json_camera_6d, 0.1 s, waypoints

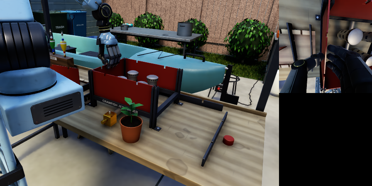R -172 -165 1140, 9 93 35, 85 11 -51, 7, tips 0 -17 175, 30 14 178, 0 14 178, -30 14 178. Base. Camera 544, 3 -91 -42
{"arm": {"position": [-0.172, -0.165, 1.140], "rotation": [0.514, -0.344, 0.786, 0.853, 0.108, -0.511], "gripper": 0.007, "thumb": [0.000, -0.017, 0.175], "index": [0.030, 0.014, 0.178], "middle": [0.000, 0.014, 0.178], "ring": [-0.030, 0.014, 0.178]}, "base": [0.000, 0.000, 0.000]}

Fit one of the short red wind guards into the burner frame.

{"arm": {"position": [-0.172, -0.176, 1.135], "rotation": [0.519, -0.342, 0.783, 0.849, 0.095, -0.520], "gripper": 0.013, "thumb": [0.000, -0.020, 0.176], "index": [0.030, 0.017, 0.178], "middle": [0.000, 0.018, 0.178], "ring": [-0.030, 0.017, 0.178]}, "base": [0.000, 0.000, 0.000]}
